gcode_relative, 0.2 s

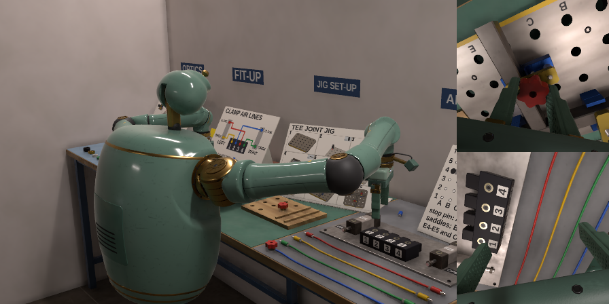R 479 -425 172, 0 -1 -100, -89 -45 0, 110. L 442 386 119, 0 0 -100, 62 78 0, 33. Base. Camera -697 -1320 707, 58 78 -25, 80 -60 -4

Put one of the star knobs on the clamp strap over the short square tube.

T2 G91 G1 X0.0 Y0.0 Z0.0 A0.0 B0.0 C0.0 S43.6
